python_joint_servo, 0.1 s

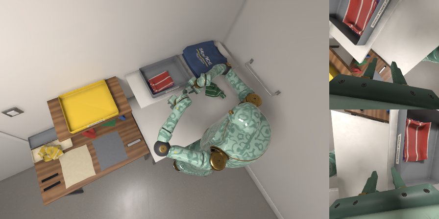R joints 86 31 -64 118 123 -134 46, 438 -104 1249, 36 7 -93, 93 -14 35, 39. L joints 101 32 -78 112 120 -113 26, 451 85 1272, 37 -10 -92, -93 0 -37, 39. Torso joints 468. Base. Camera 248 556 2344, 19 -35 -92, -79 -61 7
right.servo_j([1.502, 0.547, -1.122, 2.054, 2.152, -2.332, 0.795])
right.gripper.move(0.039)
left.servo_j([1.769, 0.552, -1.369, 1.962, 2.097, -1.979, 0.458])
left.gripper.move(0.039)
torso.move(0.468)
base.move(0.000, 0.000, 0.000)

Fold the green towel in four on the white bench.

right.servo_j([1.503, 0.596, -1.206, 2.124, 2.129, -2.293, 0.971])
